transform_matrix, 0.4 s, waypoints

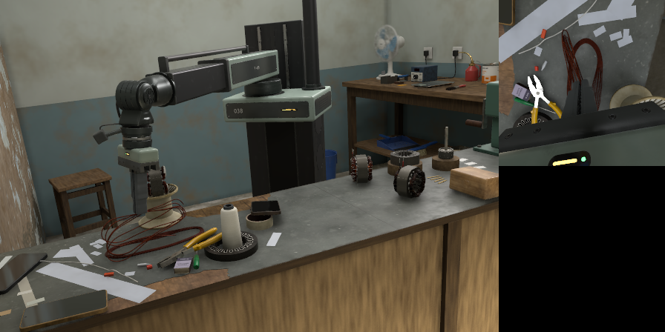R 861 -7 98, 10 -6 -99, -45 -89 0, 3. Camera 1645 630 454, -88 -39 -28, -38 92 -9
matrix: 0.889 -0.447 0.105 0.861 -0.443 -0.895 -0.058 -0.007 0.120 0.005 -0.993 0.098; gripper: 0.003

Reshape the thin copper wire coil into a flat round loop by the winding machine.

matrix: 0.889 -0.447 0.097 0.860 -0.443 -0.895 -0.053 -0.008 0.111 0.004 -0.994 0.124; gripper: 0.000
